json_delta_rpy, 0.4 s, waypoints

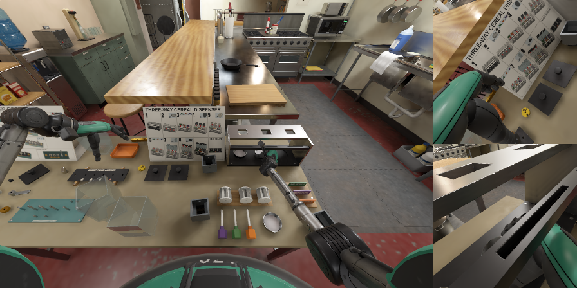R 629 -262 830, 67 26 -70, 41 -91 6, 65, tips 15 5 125, 23 86 126, 6 85 125, -10 43 56, -22 42 51. L 454 385 1065, 1 1 -100, -90 43 0, 96, tips 15 12 123, 21 -106 124, 4 -106 125, -13 -107 122, -28 -104 102. Base. Head 0 45. Camera 87 0 1457, 70 0 -71, 0 -100 0

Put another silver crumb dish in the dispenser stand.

{"right": {"position": {"x": 9.1, "y": 0.0, "z": -1.4}, "rotation": {"roll": -0.1, "pitch": 0.1, "yaw": -0.1}, "grip": 0.52, "thumb": {"thumb_x": 0.2, "thumb_y": 11.9, "thumb_z": 0.0}, "index": {"index_x": -0.7, "index_y": -6.2, "index_z": 0.0}, "middle": {"middle_x": -0.1, "middle_y": -6.3, "middle_z": -0.3}, "ring": {"ring_x": -0.2, "ring_y": -0.2, "ring_z": 0.0}, "little": {"little_x": 0.7, "little_y": -0.9, "little_z": 0.8}}, "left": {"position": {"x": -0.2, "y": 0.4, "z": -0.1}}, "base": {"forward": 0.0, "left": -0.1, "turn_left": 0.0}, "head": {"pan": -0.1, "tilt": 0.0}}
